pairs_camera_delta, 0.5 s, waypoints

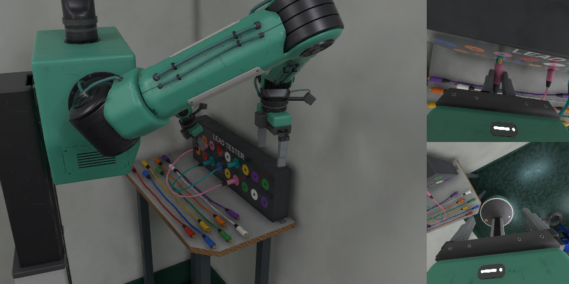R 151 26 1170, 0 91 42, 31 40 -86, 110. L -51 17 1845, 35 73 59, 53 36 -77, 18. Base. Camera 1738, 0 -91 -42

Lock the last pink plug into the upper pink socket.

R: position x=-1 y=+0 z=+0 rotation rx=+0.1 ry=+0.0 rz=+0.0 | L: position x=+2 y=+4 z=+0 rotation rx=+0.1 ry=+1.3 rz=+0.1 grip=-18
